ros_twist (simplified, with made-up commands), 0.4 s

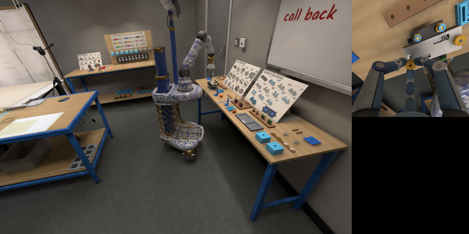R 306 339 836, 1 0 -100, -52 -85 -1, 19, tips 0 -17 146, 15 9 146, -16 8 146. Base. Camera 321 -1417 1392, -23 82 -53, 97 21 -9

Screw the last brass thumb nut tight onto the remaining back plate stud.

twist: {linear: {x: 0.000, y: -0.002, z: -0.030}, angular: {x: 0.01, y: 0.00, z: 0.01}}
gripper: {position: 0.005}
thumb: {thumb_x: 0.000, thumb_y: 0.000, thumb_z: 0.000}
index: {index_x: -0.001, index_y: -0.001, index_z: -0.003}
middle: {middle_x: 0.000, middle_y: 0.000, middle_z: 0.000}
cmd_vel: {linear: {x: 0.000, y: 0.000}, angular: {z: 0.000}}
